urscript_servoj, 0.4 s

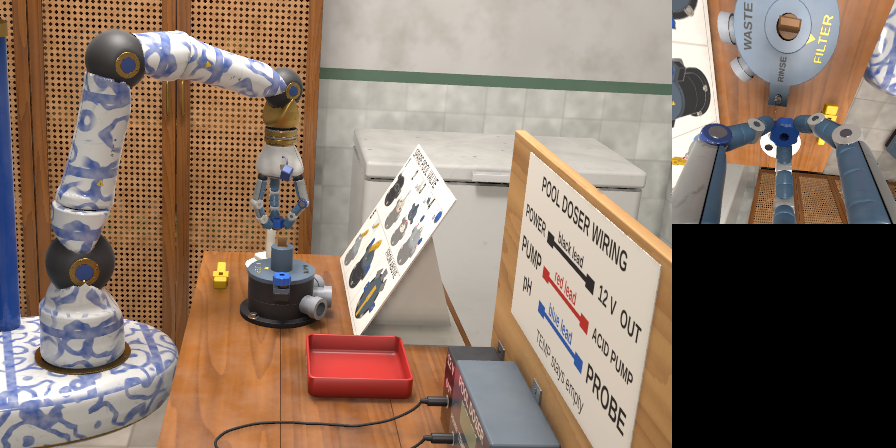R joints 0 5 15 102 -1 73 -125, 432 96 989, 0 0 -100, -77 63 0, 25, tips 0 -21 146, 18 10 146, -17 10 146. Torso joints 408. Camera -85 -1486 1507, 36 88 -30, 93 -36 6
servoj([-0.0084, 0.0889, 0.2590, 1.7814, -0.0204, 1.2765, -2.1812])
rq_move(211)
set_thumb([0.000, -0.021, 0.146])
set_index([0.018, 0.010, 0.146])
set_middle([-0.017, 0.010, 0.146])
set_torso([0.408])

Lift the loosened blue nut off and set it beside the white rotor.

servoj([-0.1555, 0.1345, 0.3526, 1.7171, -0.0397, 1.2988, -1.8731])
rq_move(238)
set_thumb([0.000, -0.008, 0.141])
set_index([0.001, 0.000, 0.137])
set_middle([-0.002, 0.002, 0.138])
